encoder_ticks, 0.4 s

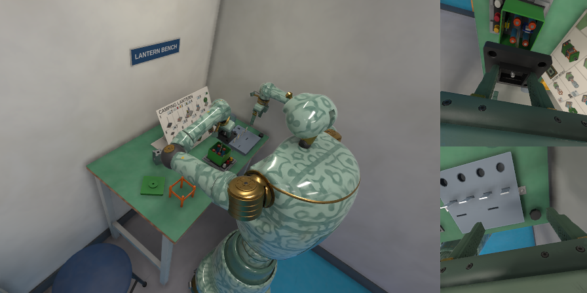R joints 79 59 -72 81 117 -111 41, 525 -422 145, 0 0 -100, 27 -96 0, 106. L joints 80 13 -70 99 101 -96 35, 464 -77 216, 12 -46 -88, 97 26 0, 49. Torso joints 323. Base. Camera -92 611 923, 46 -57 -67, -63 -75 20
2950,2721,1231,2970,3375,789,2511,106,2959,2199,1251,3178,3200,961,2441,49,323,0,0,2048

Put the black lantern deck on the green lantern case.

2950,2721,1231,2970,3374,789,2511,106,2871,2205,1227,3164,3096,1023,2381,43,323,0,0,2048
